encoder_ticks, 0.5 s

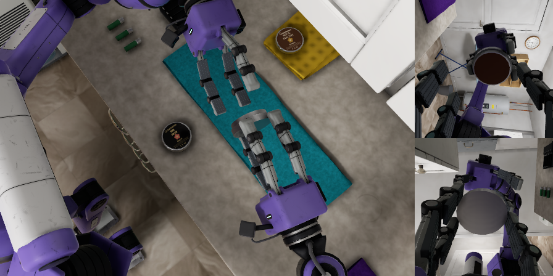R joints 151 120 -109 116 7 50 -159, 514 -191 317, 26 97 0, -25 7 -97, 66. L joints 102 54 -33 97 138 -57 60, 543 -114 311, -25 -96 -12, 20 -17 97, 92. Torso joints 318. Camera 326 -295 986, 17 21 -96, 79 -61 1
3769,3416,811,3373,2132,2612,243,66,3207,2659,1673,3157,3622,1402,2726,92,318

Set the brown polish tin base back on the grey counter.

3769,3417,812,3373,2132,2612,244,53,3192,2599,1669,3197,3604,1504,2744,81,318
